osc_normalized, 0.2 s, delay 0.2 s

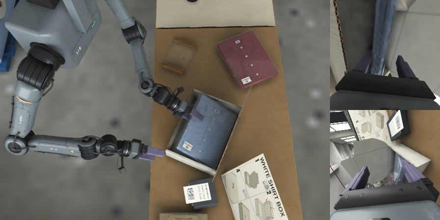R 487 -294 245, 88 23 -42, -41 -10 -91, 94. L 578 -35 126, 85 -5 -53, 53 -3 85, 67. Base. Camera 717 -582 1603, -19 34 -92, 93 37 -5

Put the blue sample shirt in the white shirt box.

[0.000, 0.000, 0.000, 0.000, 0.000, 0.000, -1.00, -0.001, 0.000, -0.003, -0.001, 0.006, 0.000, -1.00, 0.000, 0.000, 0.000]
